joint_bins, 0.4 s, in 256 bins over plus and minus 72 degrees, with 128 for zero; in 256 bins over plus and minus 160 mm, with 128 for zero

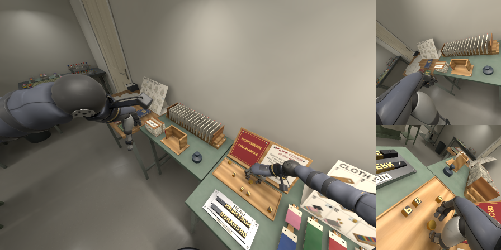R joints 18 66 -48 78 113 -40 -73, 447 -416 907, 0 1 -100, 62 78 0, 31, tips 15 24 125, 24 70 125, 6 69 125, -10 40 66, -21 39 59. L joints 98 48 -74 129 72 -97 77, 458 143 1320, 0 0 -100, -100 0 0, 96, tips 15 12 123, 21 -106 124, 4 -106 125, -13 -107 122, -28 -104 102. Torso joints 897. Base. Camera 135 -8 1618, 76 -7 -65, -10 -100 0

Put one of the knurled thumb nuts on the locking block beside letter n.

128 126 128 125 128 128 126 82 128 128 128 128 128 128 128 128 128 128 128 128 128 128 128 128 128 128 128 128 128 128 255 128 128 128 128 128 128 128 128 128 128 128 128 128 128 128 128 128 128 128
